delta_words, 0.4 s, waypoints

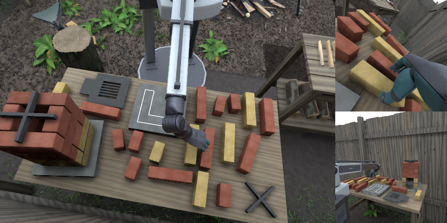R 164 888 284, 0 100 0, 99 0 -15, 69, tips 15 5 122, 21 89 123, 4 90 123, -12 91 120, -28 90 103. Base. Camera 990, 4 90 44, 100 -4 0

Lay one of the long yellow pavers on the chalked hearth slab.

R left 6 down 23 away 2 close 5t500503500i500496501m500498500r500498500l500502499 B500500500
